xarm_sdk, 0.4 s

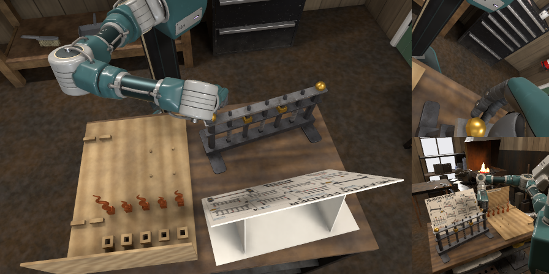R 472 -247 199, 10 9 -99, -63 78 0, 22, tips 15 25 124, 24 64 126, 6 62 125, -11 43 56, -22 41 51. Base. Camera 799 -569 823, -39 36 -85, 72 70 -4
arm.set_servo_cartesian([472.3, -246.7, 198.9, 179.7, 8.0, -140.9])
arm.set_gripper_position(199)
arm.move_thumb(14.9, 25.5, 124.3)
arm.move_index(23.7, 63.7, 125.6)
arm.move_middle(5.5, 62.1, 124.9)
arm.move_ring(-10.5, 43.1, 56.2)
arm.move_little(-21.9, 41.4, 51.2)
base.move(0.0, 0.0, 0.0)

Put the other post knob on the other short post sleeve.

arm.set_servo_cartesian([472.4, -246.7, 197.3, 179.8, 7.9, -140.9])
arm.set_gripper_position(261)
arm.move_thumb(14.8, 21.3, 124.4)
arm.move_index(23.4, 68.0, 125.7)
arm.move_middle(5.5, 66.4, 125.0)
arm.move_ring(-10.8, 43.4, 56.1)
arm.move_little(-21.5, 41.5, 51.2)
